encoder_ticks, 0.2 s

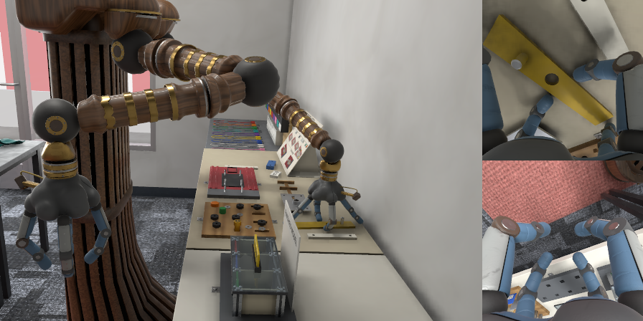R joints 37 87 103 122 100 81 0, 47 -721 199, 0 0 -100, 94 34 0, 60, tips 0 -40 179, 40 0 179, 0 40 179, -40 0 179. L joints 0 72 -104 57 -98 69 -22, 728 -119 5, 0 0 -100, 12 -99 0, 53, tips 0 35 166, 143 0 160, 0 -37 166, -140 0 163. Torso joints 464. Base. Camera 349 -1459 644, 5 96 -29, 100 -3 5
2471,3034,3220,3437,3186,2971,2042,60,0,-40,179,40,0,179,0,40,179,-40,0,179,2049,2867,866,2701,928,2828,1795,53,0,35,166,143,0,160,0,-37,166,-140,0,163,464,0,0,2048

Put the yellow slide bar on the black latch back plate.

2469,3034,3219,3437,3185,2970,2044,60,0,-39,179,40,0,179,0,40,179,-40,0,179,2045,2864,865,2692,928,2827,1792,55,0,37,167,148,0,157,0,-37,167,-146,0,157,463,0,0,2048
